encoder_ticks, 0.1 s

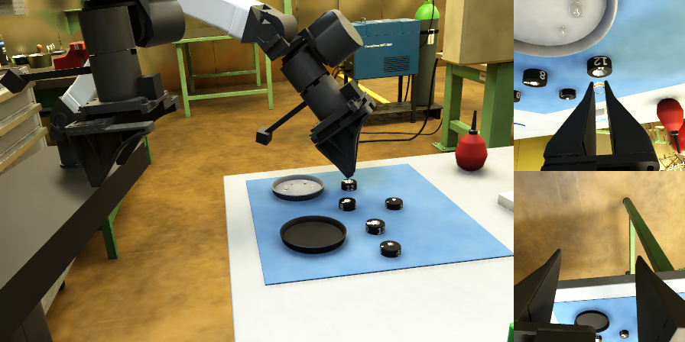R joints 48 20 83 75 92 51, 272 -29 113, 6 0 -100, 6 100 0, 75. L joints 18 46 67 31 90 0, 602 123 34, 57 -18 -80, 30 95 0, 11. Camera 522 -579 312, -9 93 -36, 99 7 -7
2589,2275,2994,2899,3100,2627,75,2256,2567,2807,2398,3078,2051,11

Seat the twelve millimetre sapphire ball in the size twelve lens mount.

2589,2275,2994,2899,3100,2627,75,2256,2577,2807,2398,3081,2051,8
